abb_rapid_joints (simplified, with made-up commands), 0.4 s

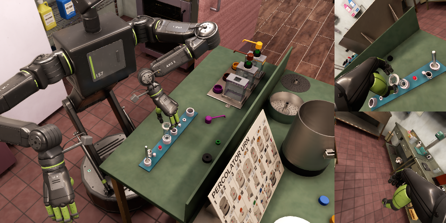R joints 107 67 -96 98 -112 76 -126, 541 -398 264, 1 0 -100, 93 -37 1, 50, tips 15 14 124, 21 79 125, 4 80 125, -12 80 122, -27 82 109. L joints 103 25 -113 133 56 -91 128, 379 84 133, 1 0 -100, -96 -28 -1, 37, tips 15 -21 124, 23 -74 125, 6 -73 125, -10 -40 66, -22 -39 59. Torso joints 394. Base. Camera 1016 -423 1066, -54 43 -73, 63 78 -1
T_ROB_R: MoveAbsJ [107.3,67.0,-96.2,97.7,-111.8,75.6,-126.1], v10, fine, tool0;
T_ROB_R: g_MoveTo 50.3;
T_ROB_R: Set_thumb [15.0,14.2,124.1];
T_ROB_R: Set_index [21.0,79.4,125.2];
T_ROB_R: Set_middle [4.1,79.7,125.4];
T_ROB_R: Set_ring [-12.4,79.9,121.8];
T_ROB_R: Set_little [-27.2,81.7,109.1];
T_ROB_L: MoveAbsJ [103.3,25.2,-113.0,133.3,56.3,-91.5,128.0], v10, fine, tool0;
T_ROB_L: g_MoveTo 37.2;
T_ROB_L: Set_thumb [15.4,-21.3,124.3];
T_ROB_L: Set_index [23.5,-74.1,125.2];
T_ROB_L: Set_middle [6.2,-73.0,125.4];
T_ROB_L: Set_ring [-9.8,-40.0,65.7];
T_ROB_L: Set_little [-21.6,-38.7,59.2];
Set_torso [394.3];
Set_base [0.0,0.0,0.0];

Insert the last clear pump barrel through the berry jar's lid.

T_ROB_R: MoveAbsJ [107.4,67.0,-96.2,97.7,-111.7,75.7,-126.1], v10, fine, tool0;
T_ROB_R: g_MoveTo 50.6;
T_ROB_R: Set_thumb [15.1,14.8,124.5];
T_ROB_R: Set_index [20.9,79.7,125.2];
T_ROB_R: Set_middle [4.0,79.5,125.4];
T_ROB_R: Set_ring [-12.5,80.6,121.7];
T_ROB_R: Set_little [-27.1,81.8,109.1];
T_ROB_L: MoveAbsJ [103.5,25.1,-113.5,133.5,56.1,-91.2,128.4], v10, fine, tool0;
T_ROB_L: g_MoveTo 29.2;
T_ROB_L: Set_thumb [15.4,-25.6,124.3];
T_ROB_L: Set_index [23.5,-69.3,125.2];
T_ROB_L: Set_middle [6.2,-68.7,125.0];
T_ROB_L: Set_ring [-9.8,-40.0,65.6];
T_ROB_L: Set_little [-21.4,-38.7,59.0];
Set_base [0.1,-0.1,0.0];
